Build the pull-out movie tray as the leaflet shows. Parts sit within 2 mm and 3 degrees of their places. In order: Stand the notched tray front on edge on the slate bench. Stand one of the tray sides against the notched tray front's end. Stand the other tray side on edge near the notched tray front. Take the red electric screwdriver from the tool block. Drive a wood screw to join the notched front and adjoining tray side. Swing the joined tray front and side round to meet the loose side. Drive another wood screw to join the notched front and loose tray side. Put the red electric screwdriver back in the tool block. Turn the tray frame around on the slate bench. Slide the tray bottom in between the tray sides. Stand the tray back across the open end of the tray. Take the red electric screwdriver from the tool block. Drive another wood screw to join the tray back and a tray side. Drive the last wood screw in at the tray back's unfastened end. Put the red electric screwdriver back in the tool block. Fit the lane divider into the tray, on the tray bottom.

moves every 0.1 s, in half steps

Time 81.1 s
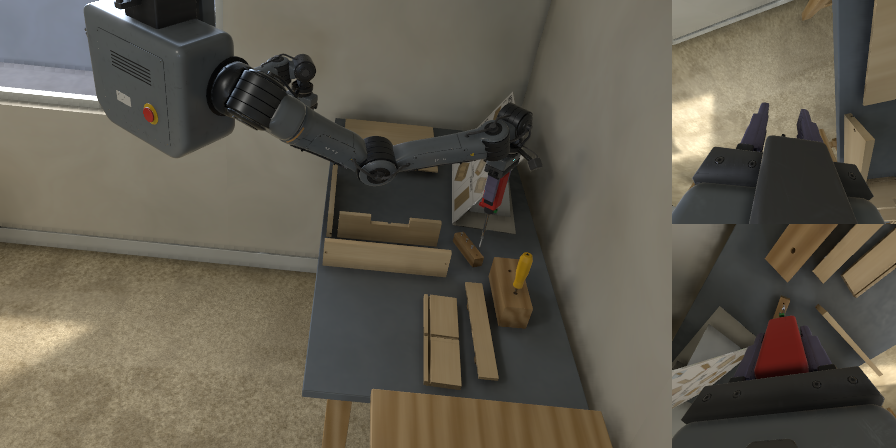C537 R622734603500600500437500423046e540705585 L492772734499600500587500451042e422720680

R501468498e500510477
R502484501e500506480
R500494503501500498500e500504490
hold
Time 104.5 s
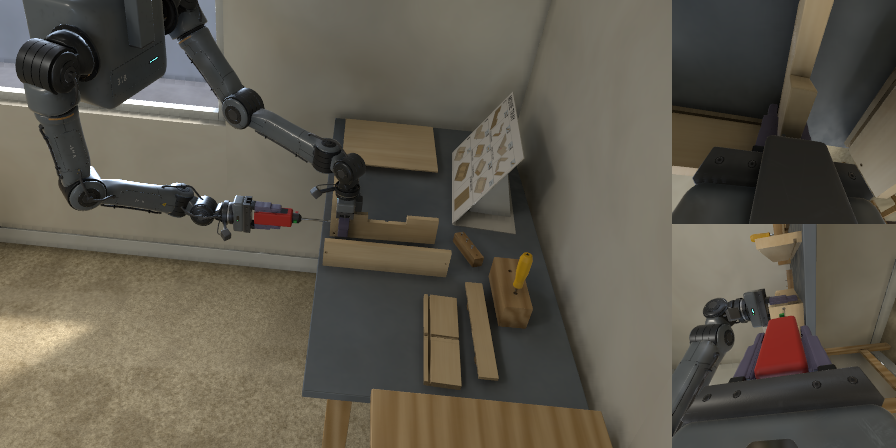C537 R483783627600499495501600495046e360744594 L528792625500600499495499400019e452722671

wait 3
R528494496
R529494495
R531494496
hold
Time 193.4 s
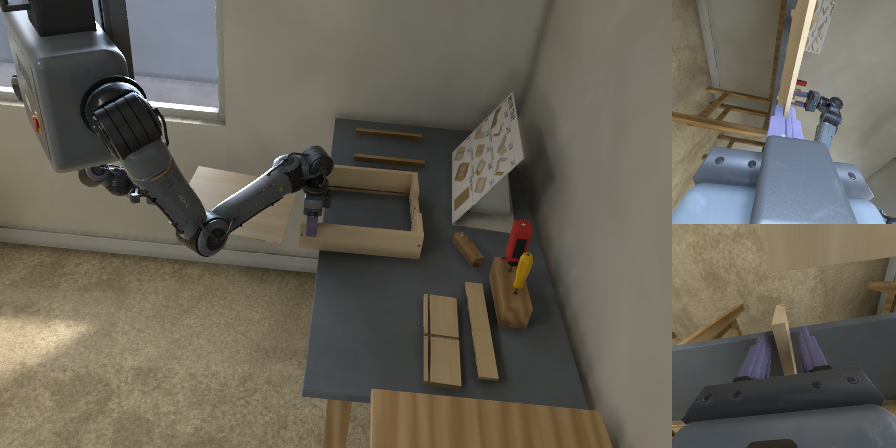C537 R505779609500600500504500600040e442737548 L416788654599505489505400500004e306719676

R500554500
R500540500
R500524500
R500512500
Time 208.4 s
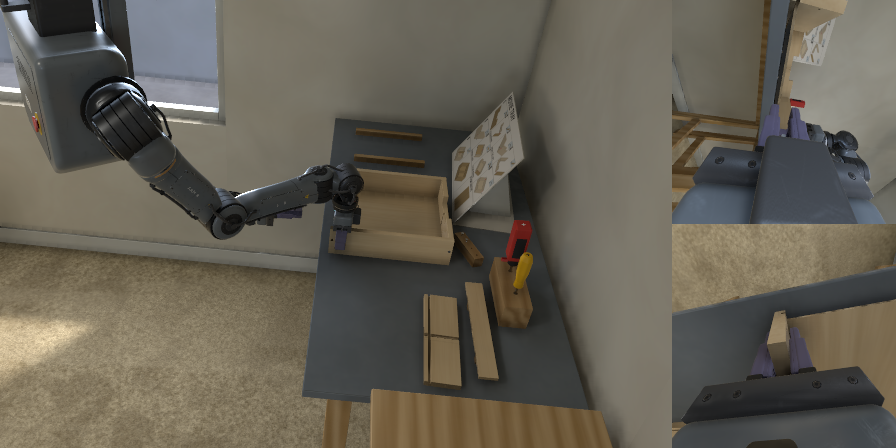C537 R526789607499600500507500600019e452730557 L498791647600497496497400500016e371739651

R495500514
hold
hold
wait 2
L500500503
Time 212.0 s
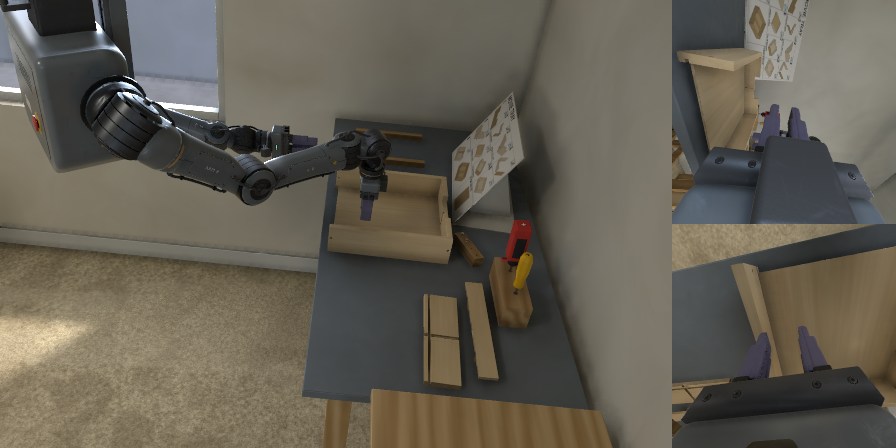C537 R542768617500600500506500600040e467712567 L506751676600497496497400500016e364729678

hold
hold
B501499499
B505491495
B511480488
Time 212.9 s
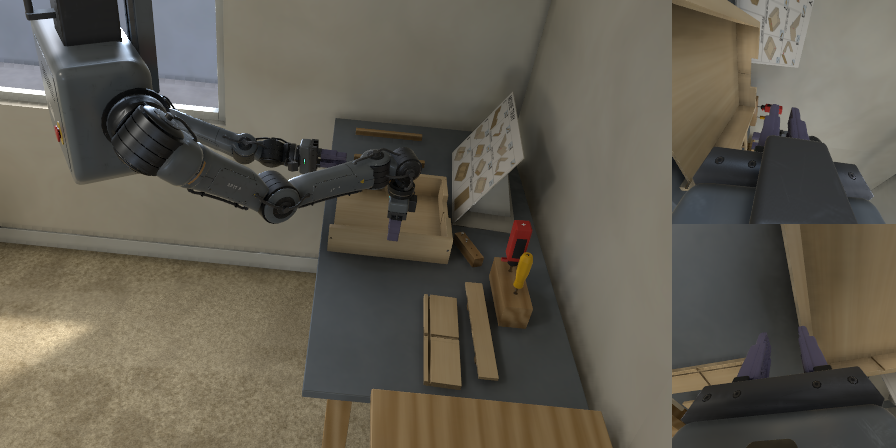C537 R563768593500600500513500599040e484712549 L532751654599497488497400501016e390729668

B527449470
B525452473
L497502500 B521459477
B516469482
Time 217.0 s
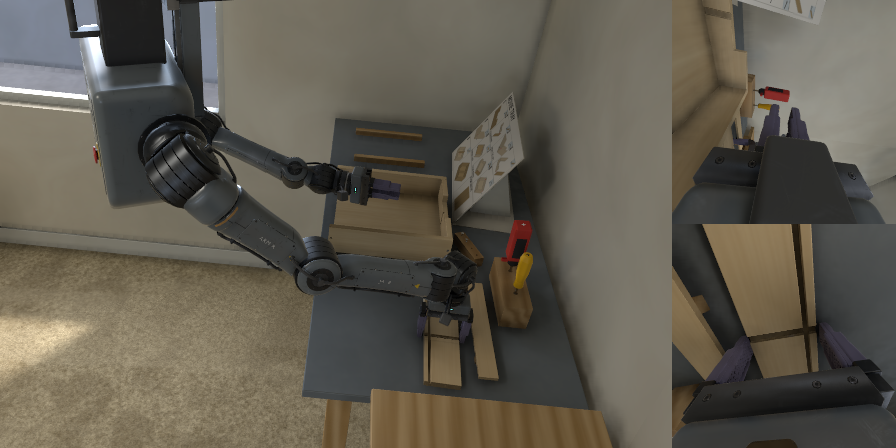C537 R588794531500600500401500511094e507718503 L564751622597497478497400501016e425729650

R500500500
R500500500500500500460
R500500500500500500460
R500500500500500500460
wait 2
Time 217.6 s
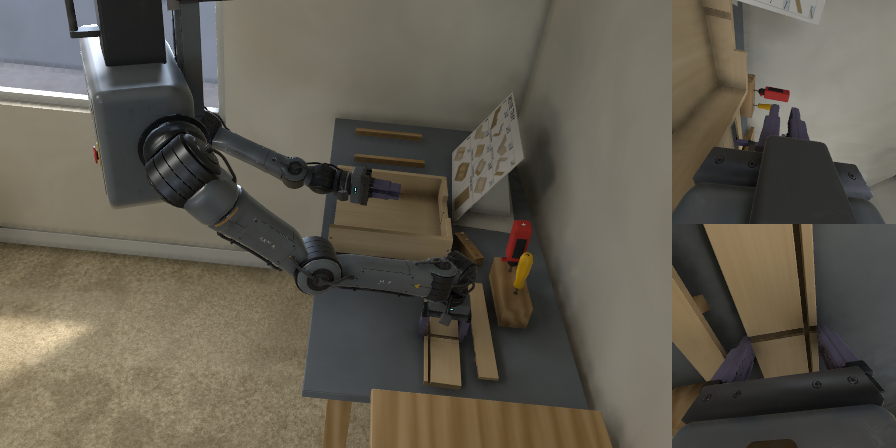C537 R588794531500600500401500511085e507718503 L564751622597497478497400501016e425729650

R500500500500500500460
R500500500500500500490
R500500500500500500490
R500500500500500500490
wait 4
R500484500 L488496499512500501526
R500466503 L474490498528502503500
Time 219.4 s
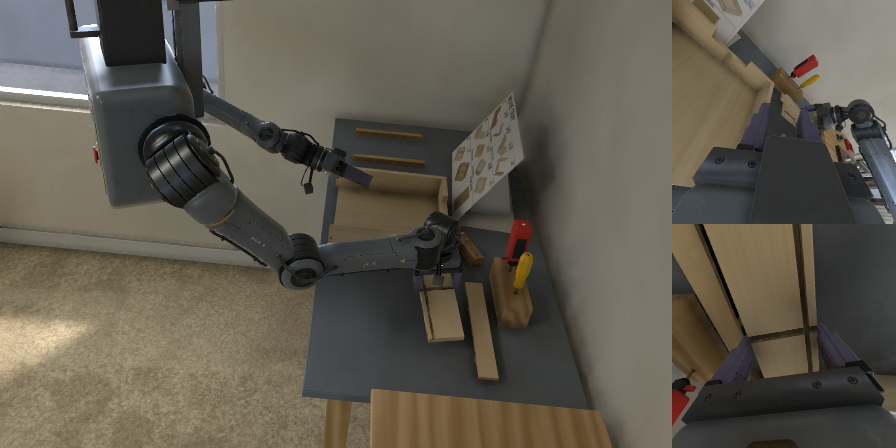C537 R584777558515597519401516494085e498724512 L541743620593527474494441420042e411712673

R464478573517482481500 L462484491558522504500
R458478571519482479500 L461486488559524502500
R449478567518480476500 L464488488559526502500e501454528
R443478562517480475500 L464488488558528504500
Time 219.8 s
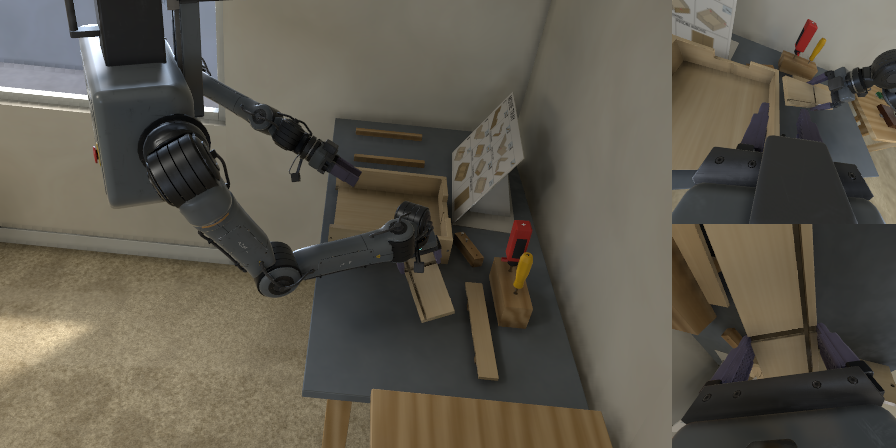C537 R574772574527590535407534484085e486732513 L533740617587541472478481404042e410703680

R438478556518482473500 L467488487558530504500
R432476554519480472500e431538465 L468490486556532502500
R422476549517480471500e430536450 L469492484555536504500
R415474546517480468500e436530432 L474492485555538504500
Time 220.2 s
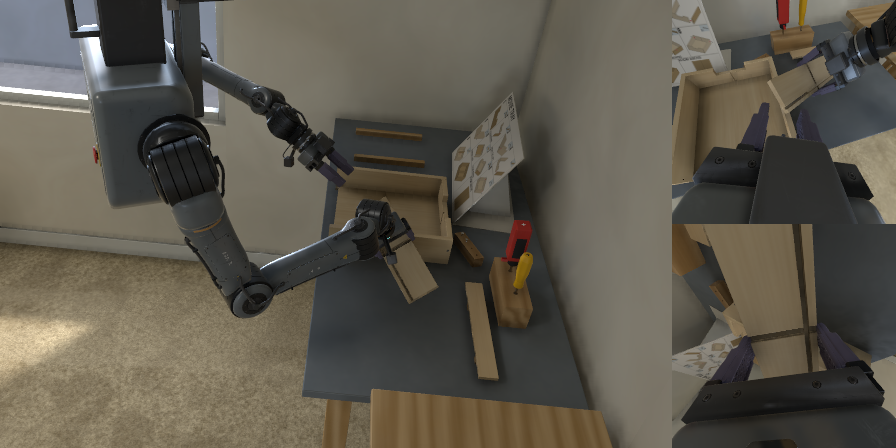C537 R558767586539577551420556477085e471740505 L526738614578555472454521414042e412695684

R409474541517482465500e441522412 L476492485553540503500
R401474535515482464500e446514406 L476492482550542503500
R390474532516482462500e446506409 L476494482550544503500
R384472530517484461500e442502418 L479496481550546503500
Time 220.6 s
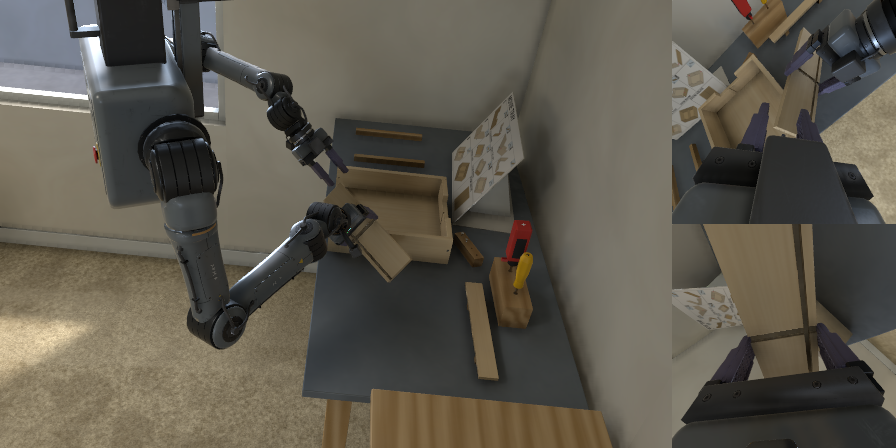C537 R535761593550557565443579476085e459743485 L520736610568568472430549448042e419689685

R377472522517486458500e434498432 L482496481548550503500
R374472517517488455500e424496448 L483496479546552505500
R370472512514490455500e419492461 L484498478545554504500
R376472508513492457500e423488469 L487498478542556504500
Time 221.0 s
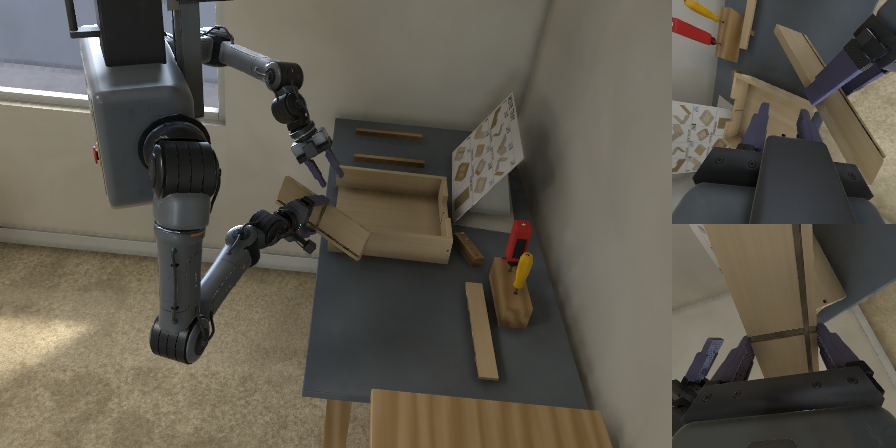C537 R506755597558530575475595482085e443742473 L517735606555579473418557499042e431683683

R406478504510494467500e444490478 L487498478541558506500
R440486502509496479500 L490498477539560505500
R475492503 L495500476535562504500
R494498501501500496500 L495500474534564505500e561456473
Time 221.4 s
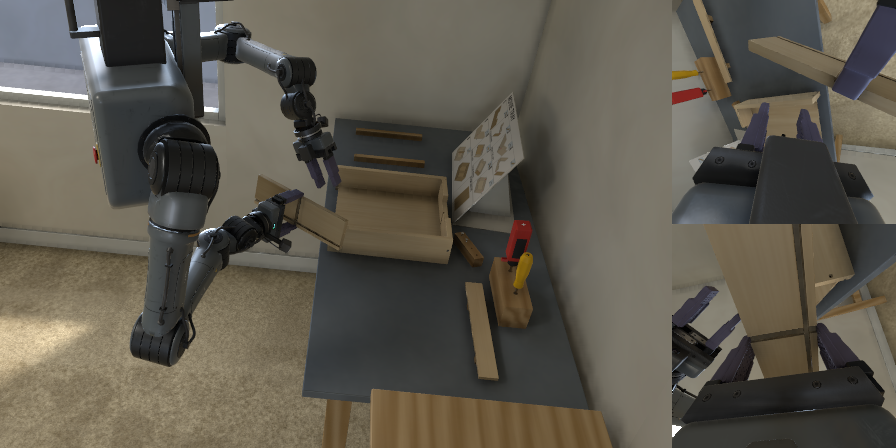C537 R495752597560519578488598486085e434740470 L515735601542587475425549546042e444678679

L495500474531566506500e560444470
R502500501500500500500 L497500475528566506500e557438468
L498504473525568507500e557442461
L502504471522570507500e557442455
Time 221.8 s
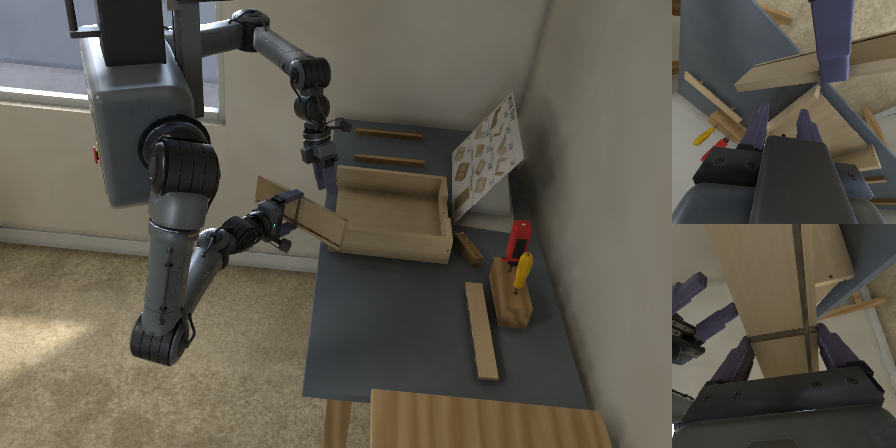C537 R495753597560518578488598486085e434740470 L514736595525594478458531586042e457665671

L503504470518572509500e552448452
L503502470516574509500e550442445
L505506471513576510500e548448441
L509504469510576510500e546460437
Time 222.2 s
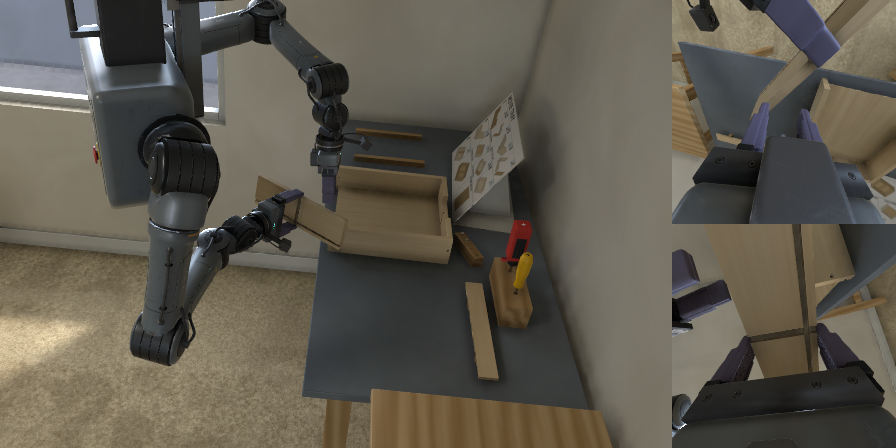C537 R495752597560518578488598486085e434740470 L515737588504598482517517597042e468653659

L510506467506572509500e542462431
L510506470503568510500e536464432
R500498500 L509504479501552508500e527476445
L505504486501534506500
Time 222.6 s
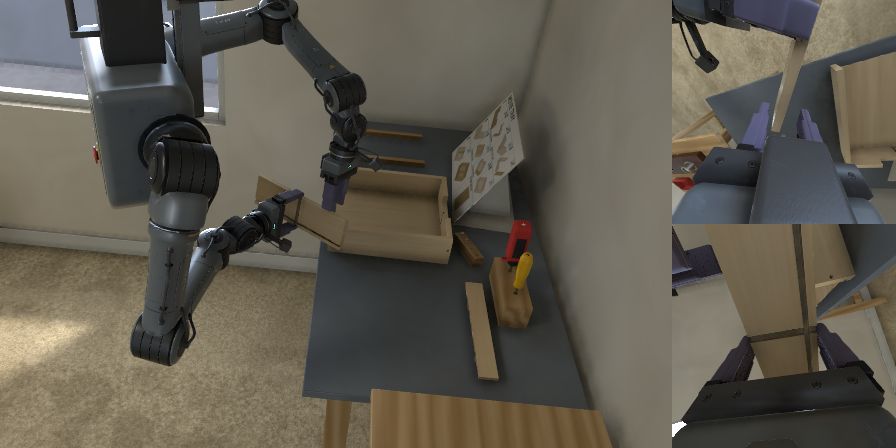C537 R495752597560519578488598486085e434740470 L517738582490598485557518580042e476646645

hold
L501500498500504500500
L500500500
hold
hold
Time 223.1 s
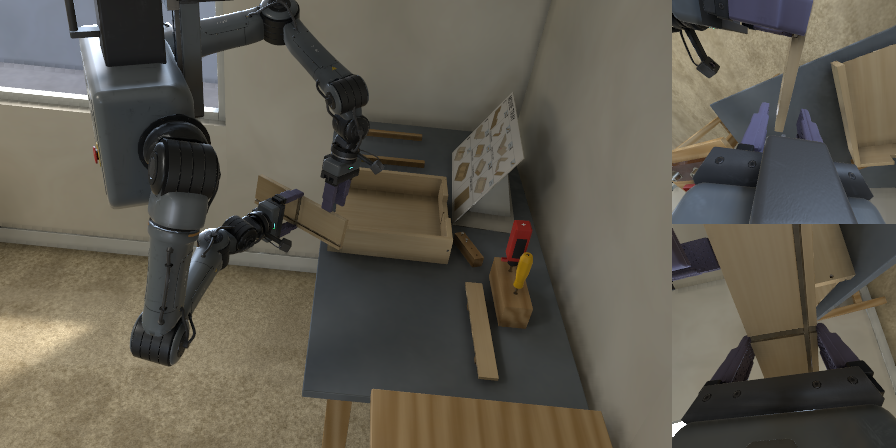C537 R495752597560519578488598486085e434740470 L517738582489598486560518578042e477646643

L497516498
L494536495
L492550491500502500500
L493558492
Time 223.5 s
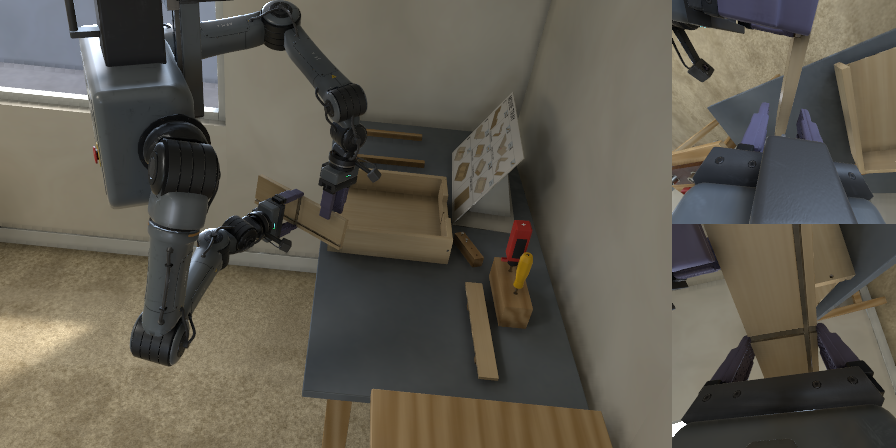C537 R495752597560519578488598485085e434740470 L516745580488598486561518577042e478650642

L493558492
L493552492
L496538495
L498522496
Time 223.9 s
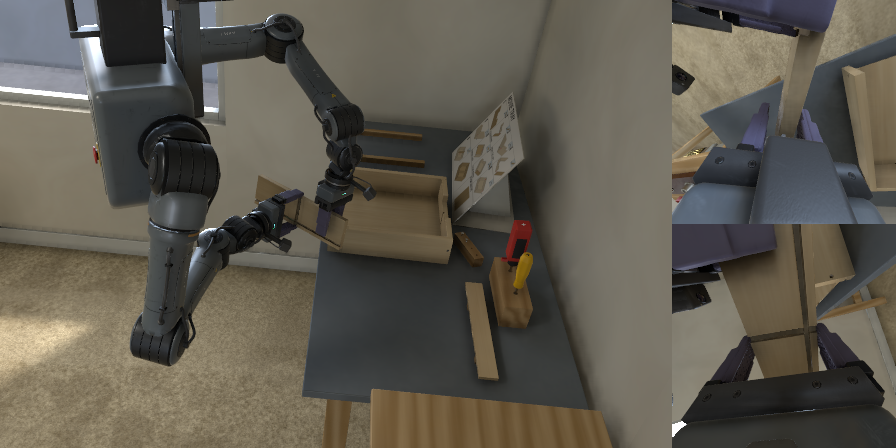C537 R495752597560519578488598485085e434740470 L514756579488598486561518577042e479657640

L500510500
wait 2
L500498500500500500460
L500498500500500500460
L500500500500500500460
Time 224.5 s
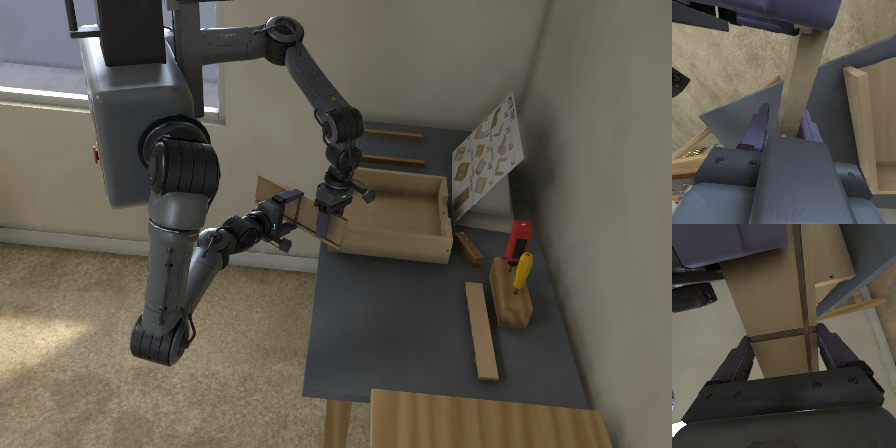C537 R495752597560519578488598486085e434740470 L514757579489598486561518577042e479657640

hold
hold
L500500500500500500470
hold
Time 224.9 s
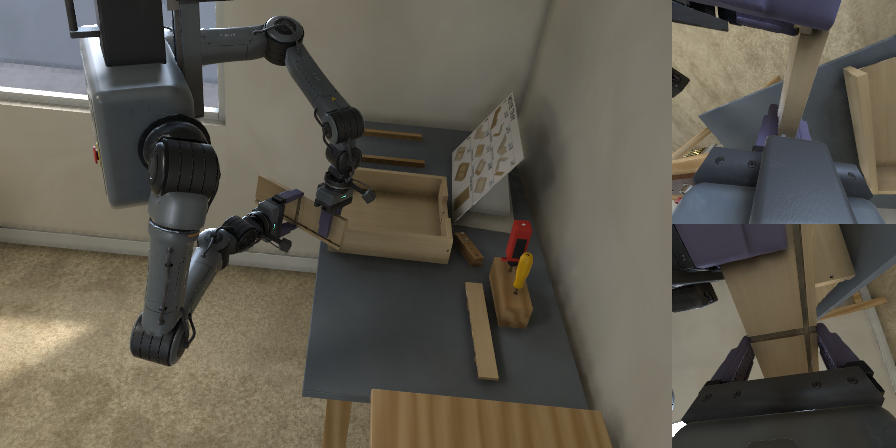C537 R495752597560519578488598486085e434740470 L514757579488598486561518577019e479657640

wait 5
R500500500500500500510
hold
hold
hold
hold
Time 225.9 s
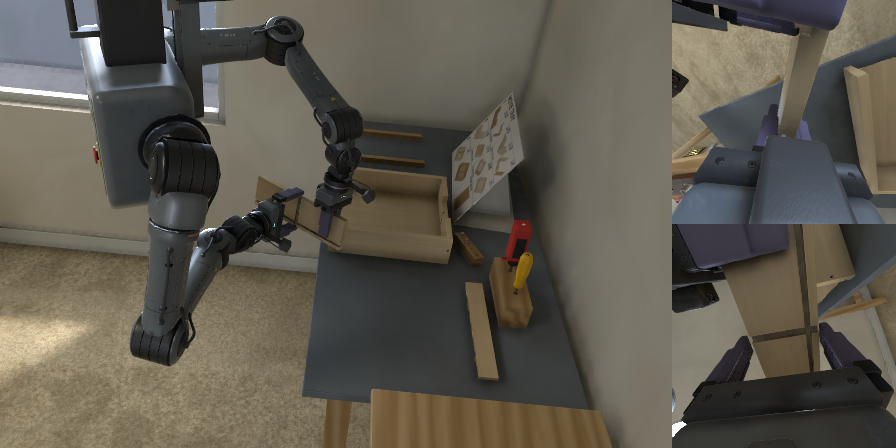C537 R495752597560518578488598486094e434740470 L514758579489598486561518577019e479658641

hold
R493498492
R483494477
R474492458
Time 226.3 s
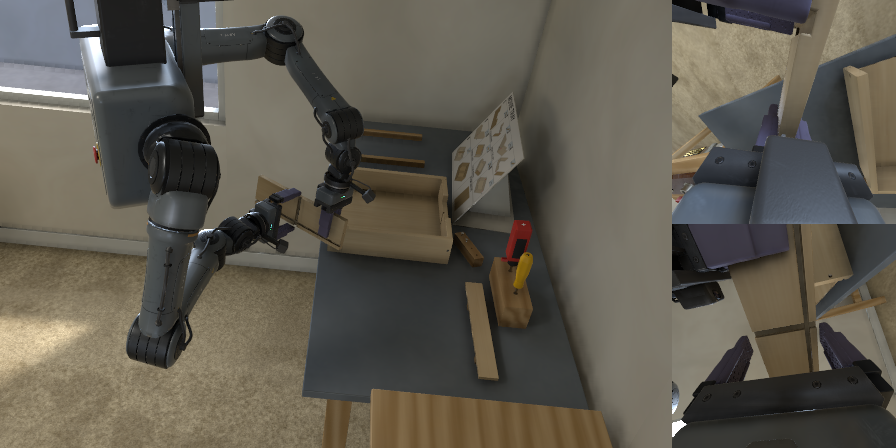C537 R492751594560518578488598486094e433739467 L514758579489598486561518577019e479658641

R468490440497500500500
R499492429487498498470 L510498510
R554502426476494495500 L523498530
R601506426468492493500 L543500555502496501500
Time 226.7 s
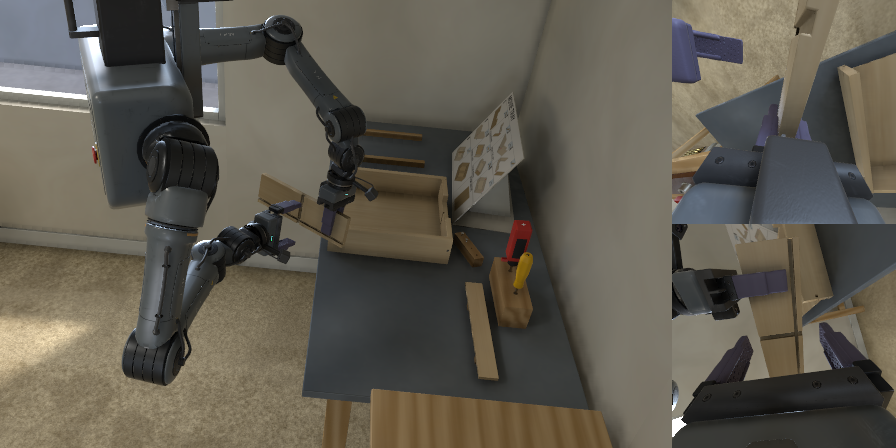C537 R497751578558527577491596473094e436734453 L517758583489598486561518577019e479657641

R617508426462490491500 L558502579502492501500
R614512423459488491500 L559504590503488502500
R608512421459488494500 L555506592503484502500
R605512419459486494500 L547510591505480504500
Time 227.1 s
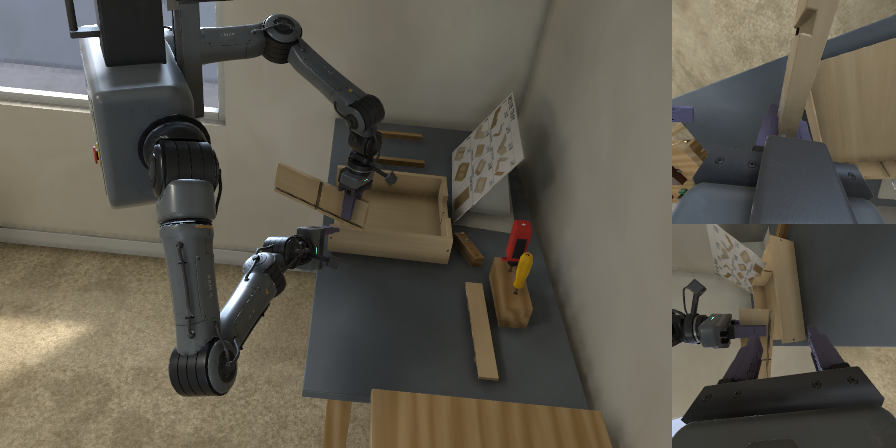C537 R522753561554546570501583445064e460723438 L530759603489598486552518584019e478658644

R599512419459484494500 L539512590506474502500
R592512419461482495500 L532514587508468503500
R584512416461480498500 L526516585508464503500
R579512416461478498500 L517518581508460503500
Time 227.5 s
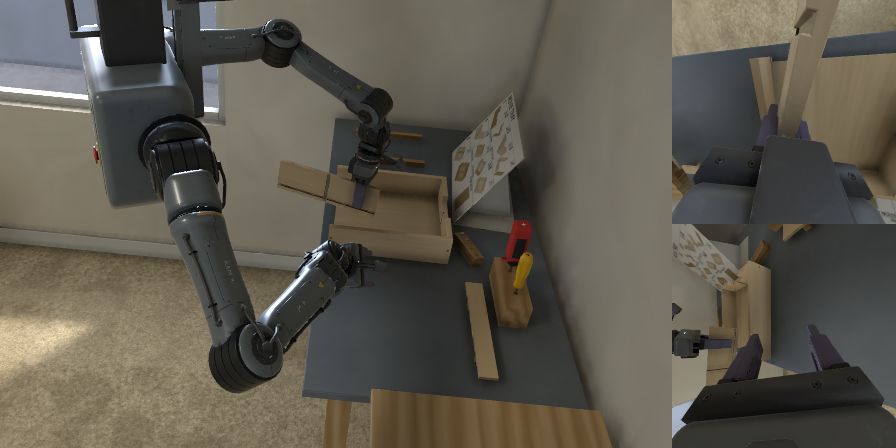C537 R542756543547564561513563423064e480705429 L537763622491599488529515595019e477661645

R574512416461476498500 L509520580509456504500
R566514417460474500500 L501522581509450504500
R561512413462474501500 L494526578509446504500
R555510414463472502500 L488528576509442504500
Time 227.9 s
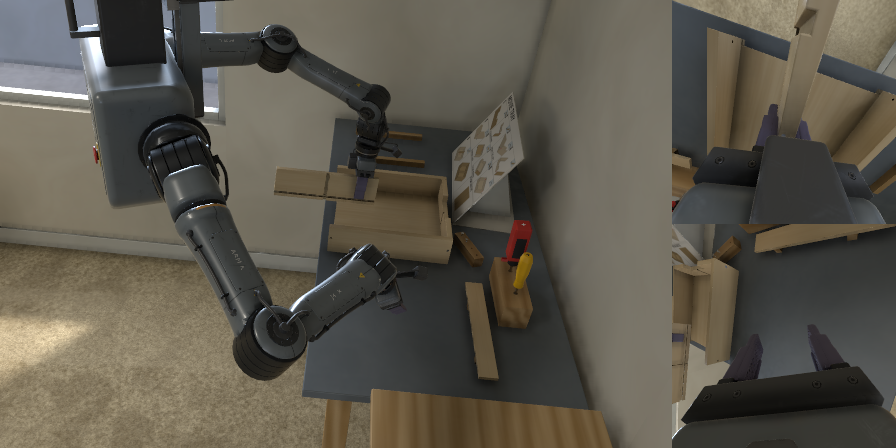C537 R557758524537580548530539413064e489694428 L537768639493599491489508599019e475667649

R549512412463470502500 L480530573509436504500
R547510412465470503500 L474530571509430502500
R539510412465468506500 L467532570509426502500
R534510413466468509500 L458536569509422502500
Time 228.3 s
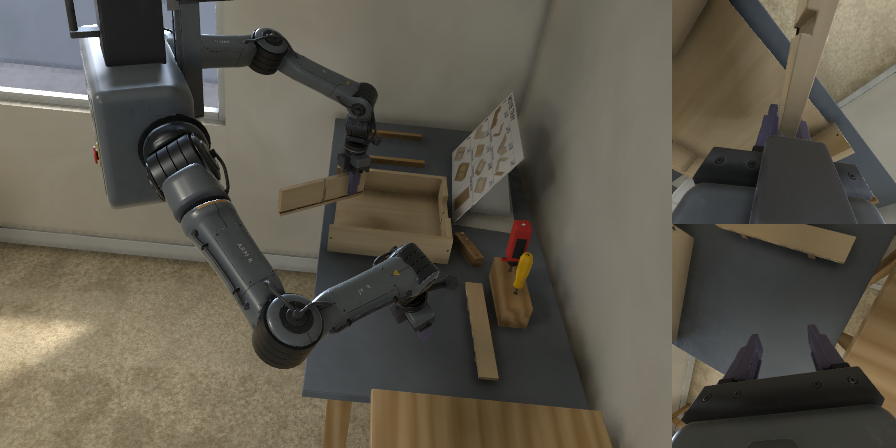C537 R567760504524592532550517415064e496690431 L530776655496600495438502579019e468673658

R529508412468466509500 L450538565509416502500
R523508410468464509500 L444538560507414500500
R517510408469464511500e537468521 L439540557506412499500e442524549
R512508411469466514500e538458519 L448534546504426498500
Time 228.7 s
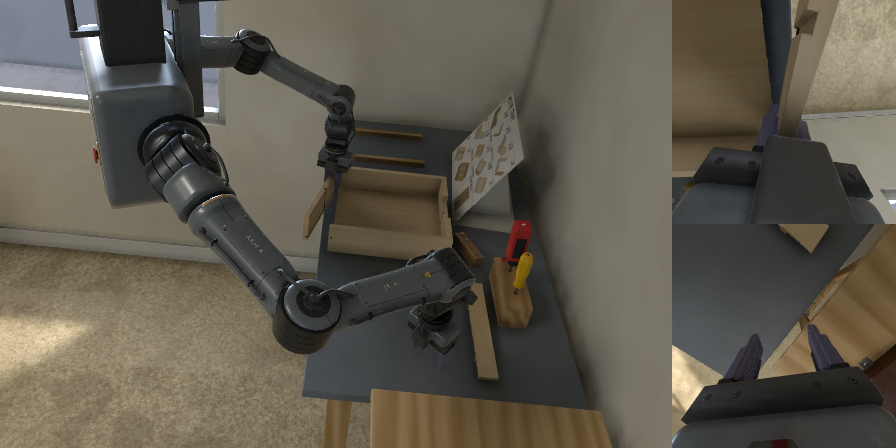C537 R571762484510598514571503429064e503686435 L518785668499600500403499524019e456679669

R511504410472466514500e535462519 L464522531501448498500
R506504426478470513500e528472519 L481510515500470500500
R502502448486480509500e519478512 L492502507
R501502473491488506500e510488507
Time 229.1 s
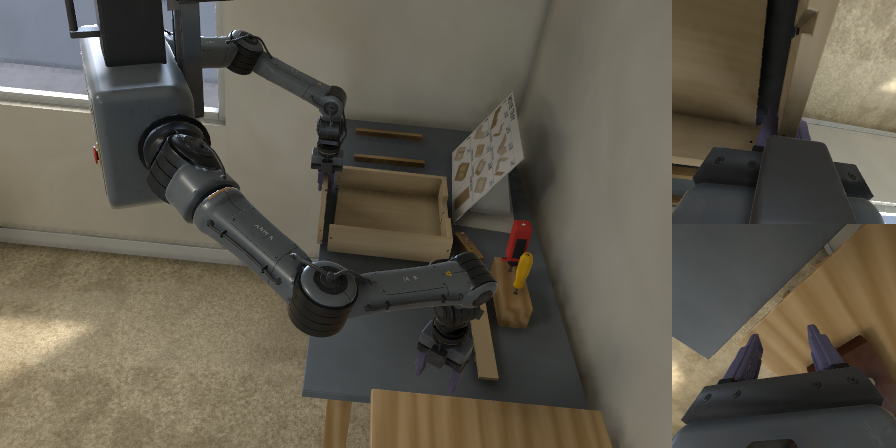C537 R572763469500600501583501444064e509679438 L514787672500600501400500505019e451681673

hold
R500502500
hold
hold
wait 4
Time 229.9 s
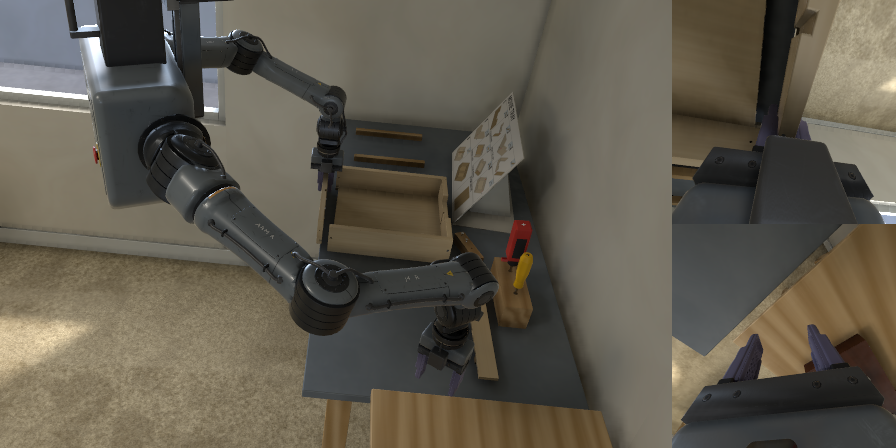C537 R572763469500600500583500445064e509678439 L514787672500600501400500505019e451681673

hold
L500496500
hold
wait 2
L504504501497496500500
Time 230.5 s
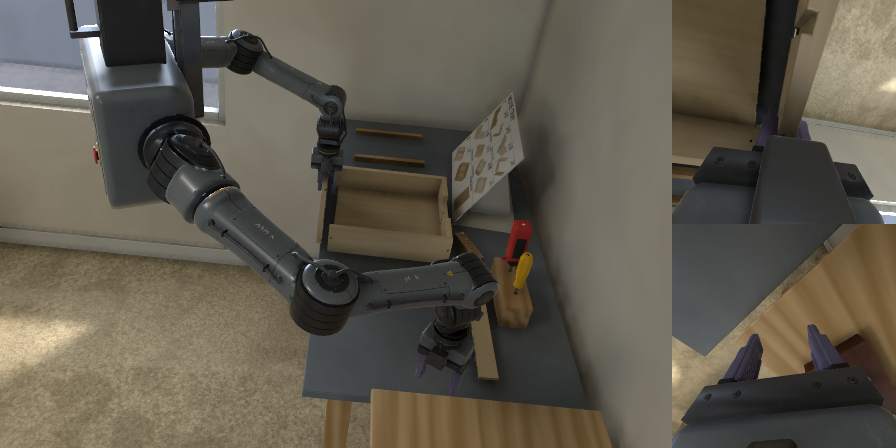C537 R572763469500600500583500445064e509678439 L514787672500600501400500505019e451681673

L509508502497492500500
L513506500
L516500499
L518498499
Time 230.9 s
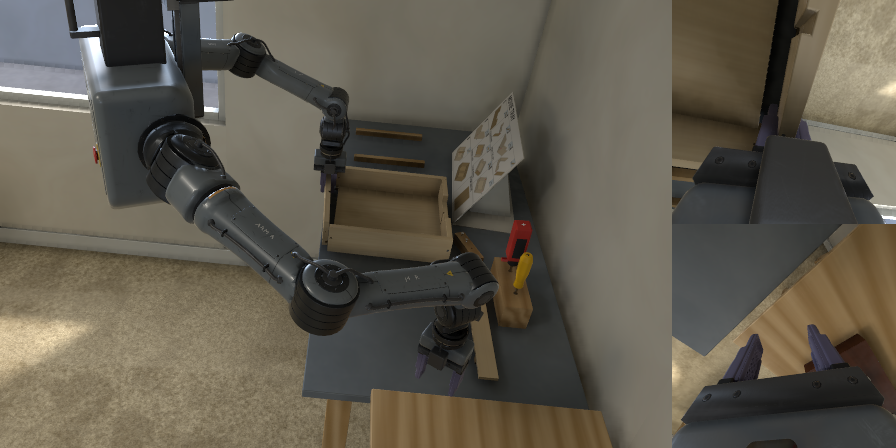C537 R572763469500600500583500445064e509678439 L517788672499600500400499502019e453682671

L518500499
L510506497
L501510498502498501500
L498508496
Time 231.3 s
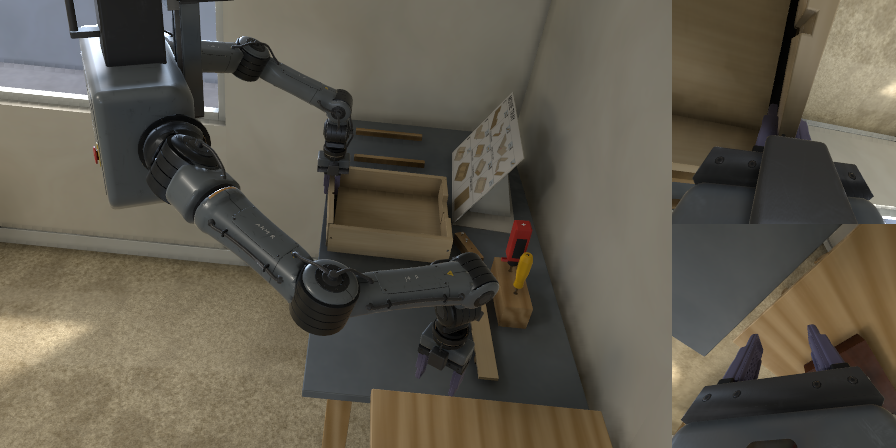C537 R572763469500600500583500445064e509678439 L519790671499600500400499501019e456684668

L499502494
L500504490
L500504490
L503504492500502500500
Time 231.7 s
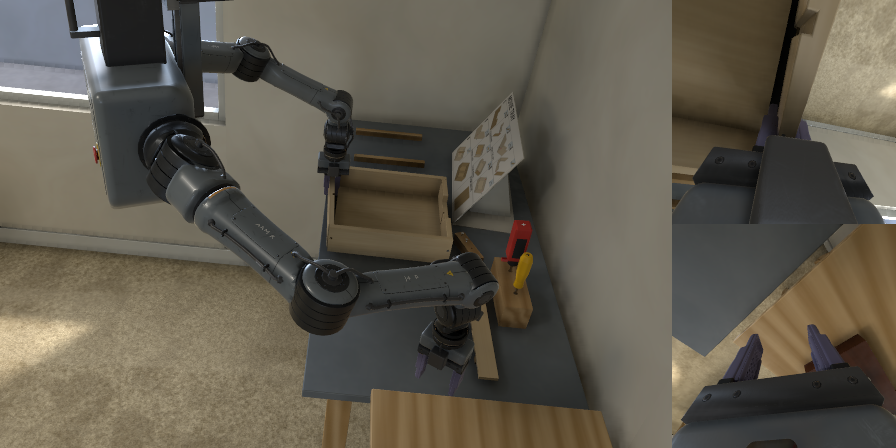C537 R572763469500600500583500445064e509678439 L519790670499600500400499501019e456684668

L506504492500504500500
L510504493500504500500
L510504493500504500500
L509504494500504500500
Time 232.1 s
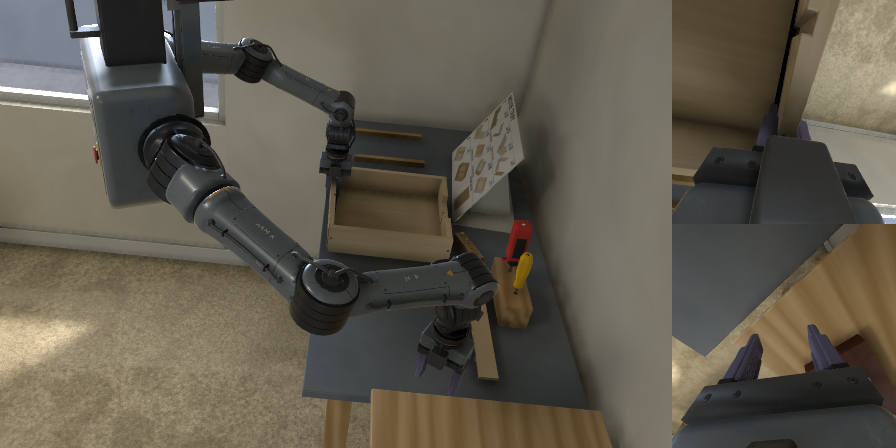C537 R572763469500600500583500445064e509678439 L520790670499600500400499503019e458684666

L511504496500504500500
L511504496
L511504496
L511504498
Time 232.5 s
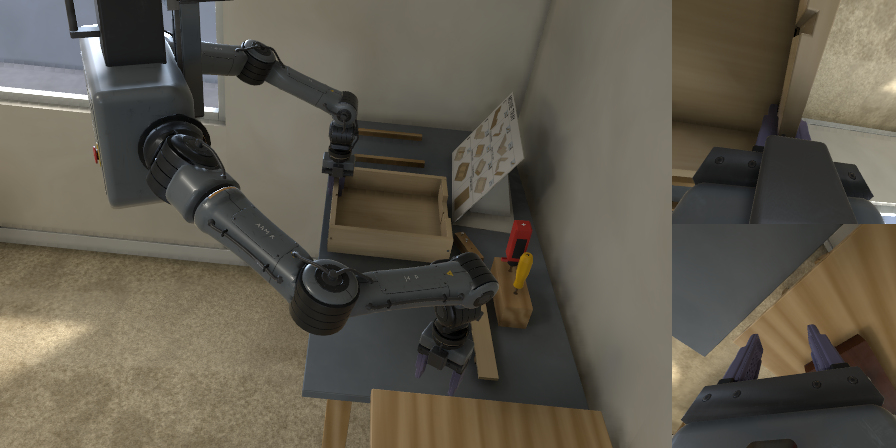C537 R572763469500600500583500445064e509678439 L523790670499600500400498506019e460684664

L511504498
L513504500
L513504500
L511502498498498496500
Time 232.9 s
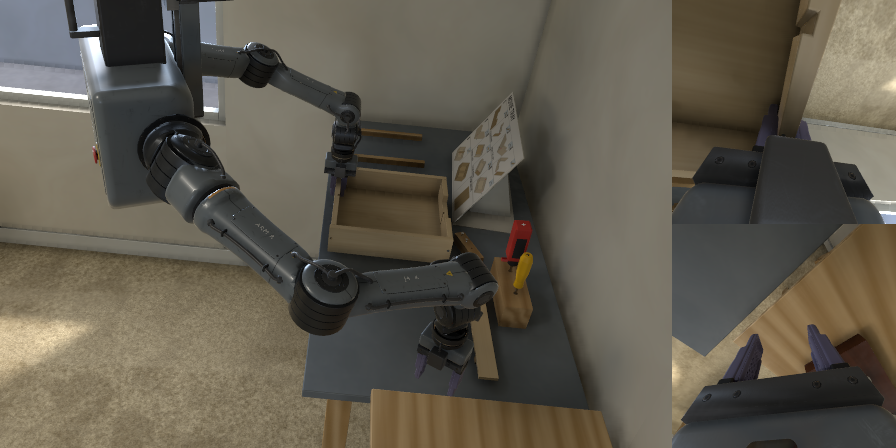C537 R572763469500600500583500445064e509678439 L524790670498600500400498507019e462684661

L508502499498498496500
hold
L507500500497498498500
hold
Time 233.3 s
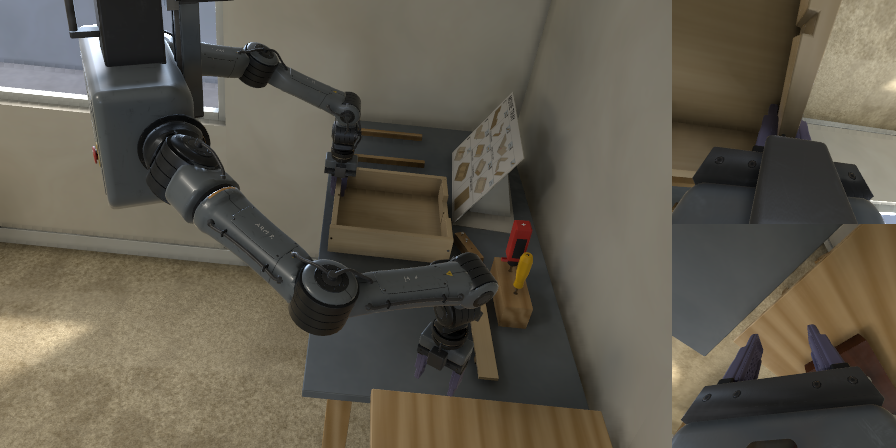C537 R572763469499600500583500445064e509678439 L524790670498600500400498507019e462684661

hold
hold
L503500500500500500500
hold
hold
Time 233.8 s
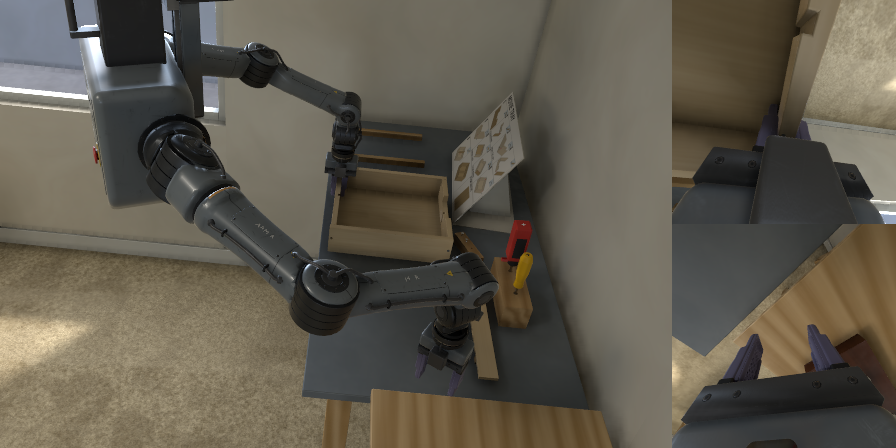C537 R572763469500600500583500445064e509678439 L524790670498600500400498507019e462684661

hold
L500500500500500500500
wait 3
L500500500500500500521
hold
hold
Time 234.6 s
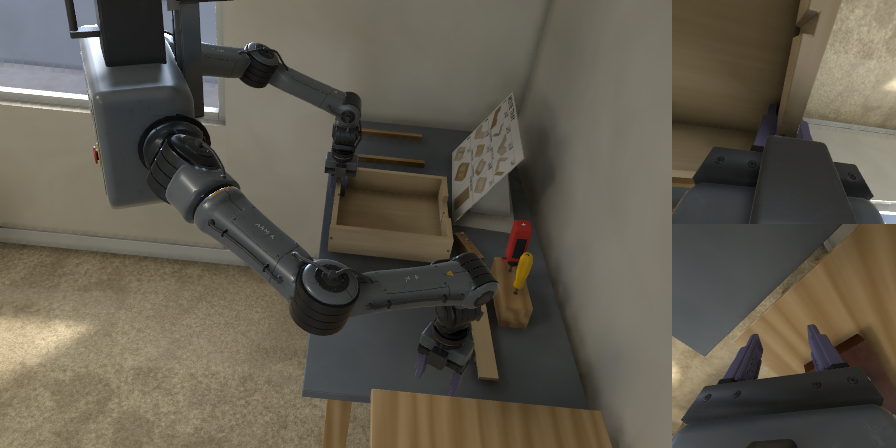C537 R572763469500600500583500445064e509678439 L524790670498600500400498507029e462684661

hold
hold
hold
L500496500
L503482500498498496500
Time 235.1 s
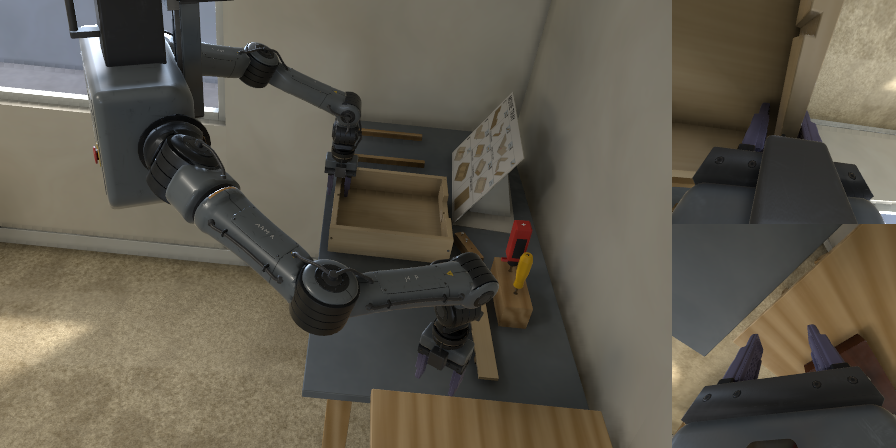C537 R572763469500600500583500445064e509678439 L524789670498600500400498507040e462684661

L506464499
L503440502
L500424500
L494422501
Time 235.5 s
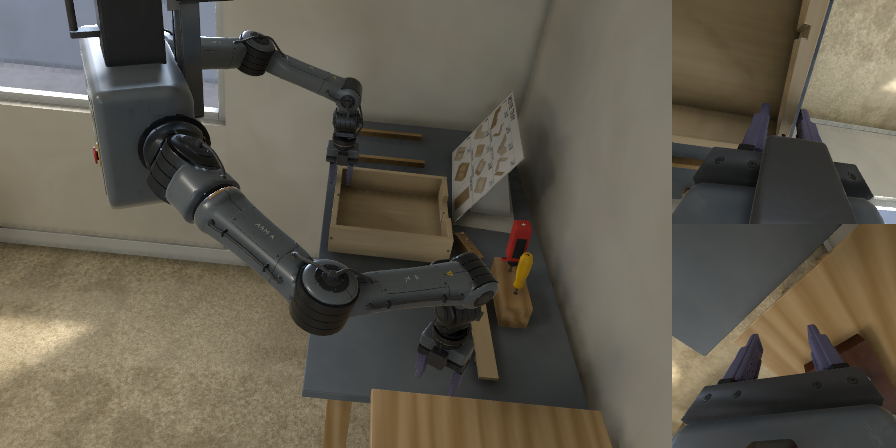C537 R572763469500600500583500445064e509678439 L525777670500600500400500506040e458677668

L479434501
L448464503
L418492503
L404508500
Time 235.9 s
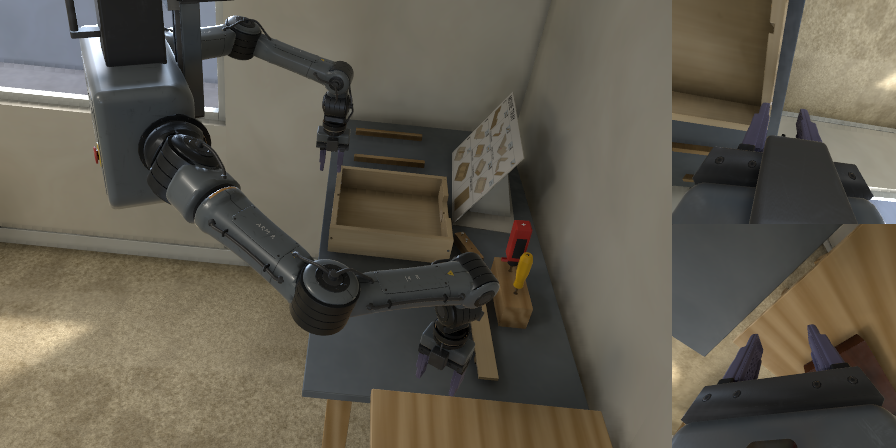C537 R572763469500600500583500445064e509678439 L514768671500600500400500506040e447673678

L413510499
L437508500
L464504501
L484502501
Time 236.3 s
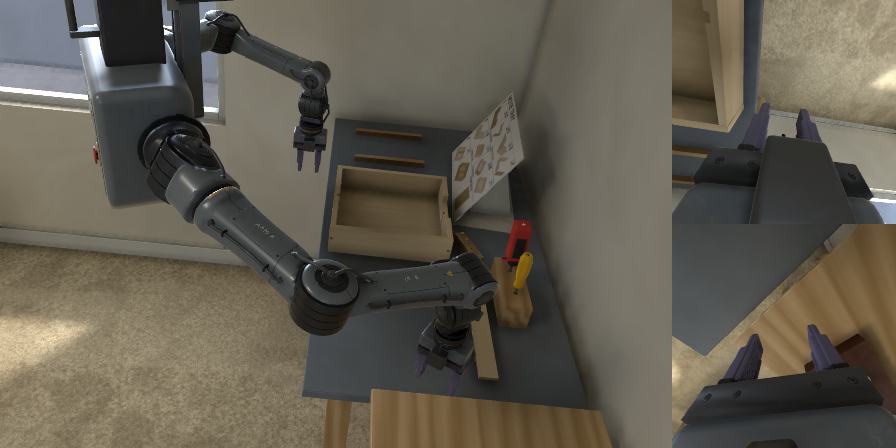C537 R572763469500600500583500445064e509678439 L500770671500600500400500506040e434673685

hold
hold
hold
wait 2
L501502498
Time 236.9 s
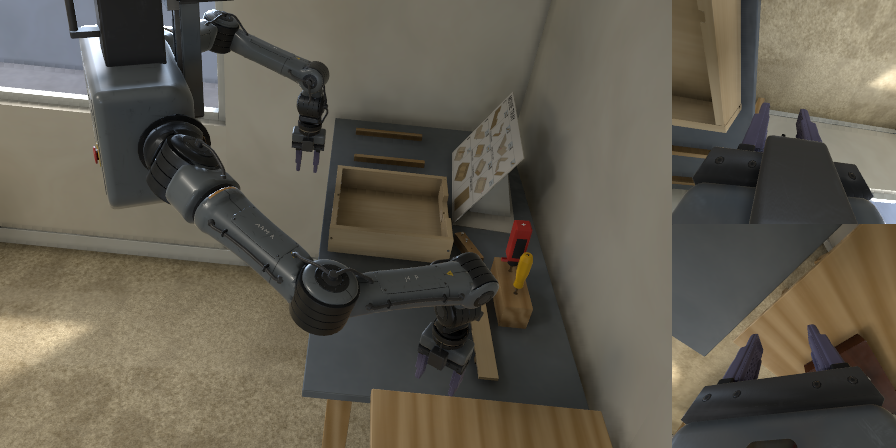C537 R572763469500600500583500445064e509678439 L499770671500600500400500506040e434673685

hold
hold
hold
B501501505
B502503518
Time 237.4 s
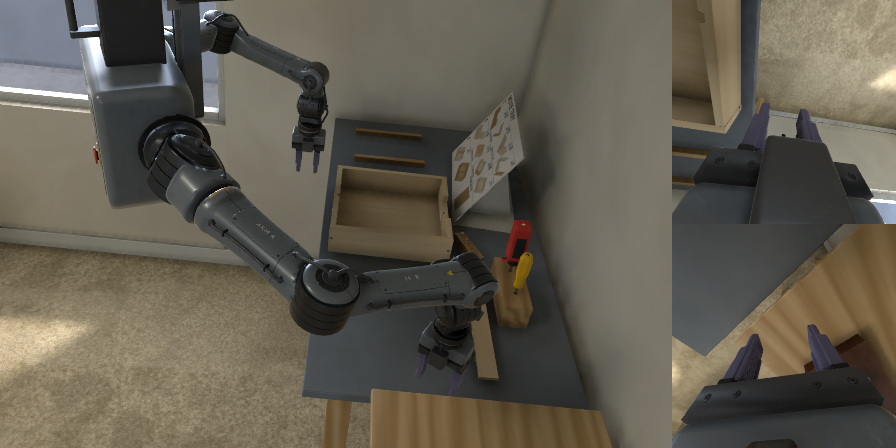C537 R573763470500600500584500445064e510678440 L499770671500600499400500506040e433673685

B504507535
B506510551
B508511560
L500500503 B508512564
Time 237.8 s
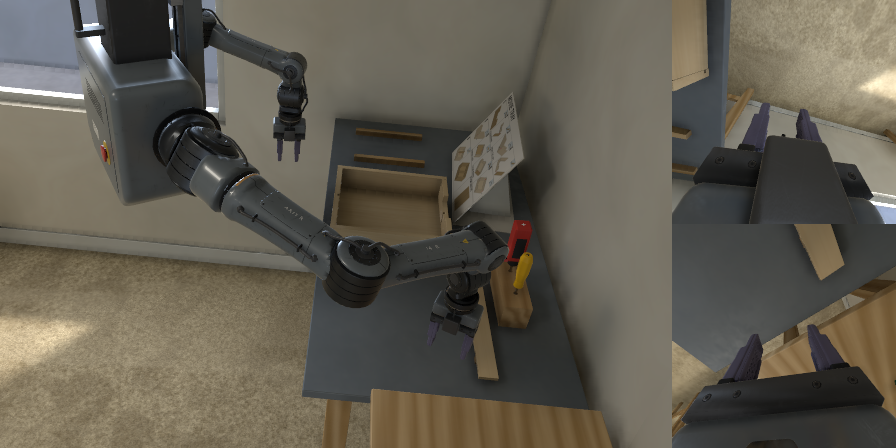C537 R583763498500600500591500458064e525678459 L481770686500600500400500491040e414673691

B508512562
R498500499 B507510555
B505508543
B503505527
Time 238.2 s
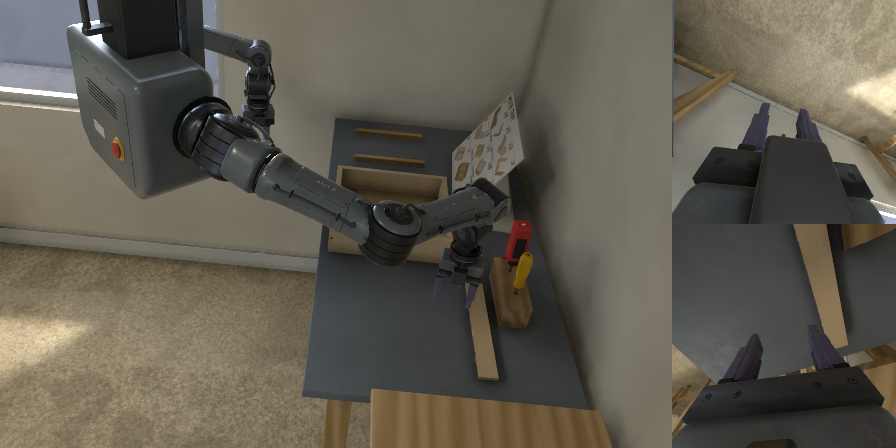C537 R590763533499600500596500473064e539678484 L458770702500600500403500475040e391673694

B501502512
B502501511
B504503525
B508506543
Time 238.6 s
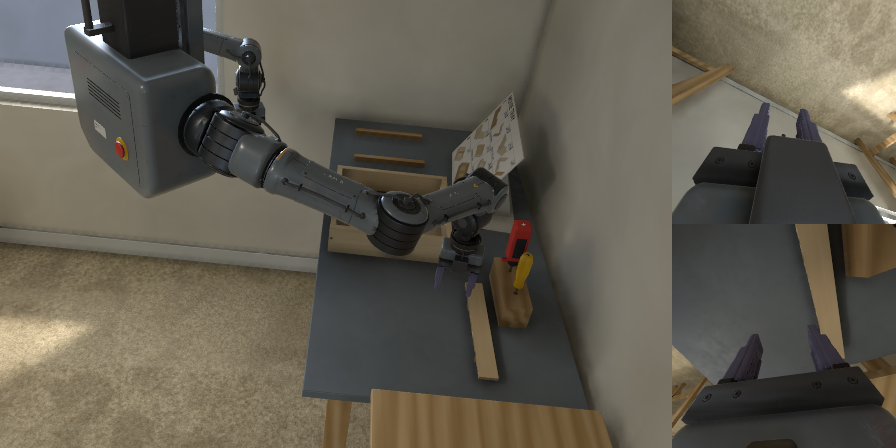C537 R591763542500600499598500479064e543678492 L450770704500600499405500470040e384673694

B510508556
B511509563
B511509564
B510508560
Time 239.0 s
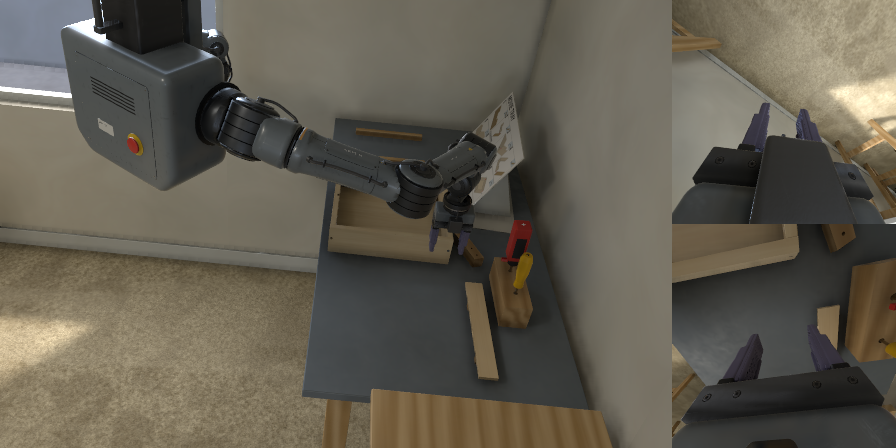C537 R591763582500600500600500497064e553678523 L423770715500600499412500453040e360673692

B509507550
B507505535
B503502518
hold
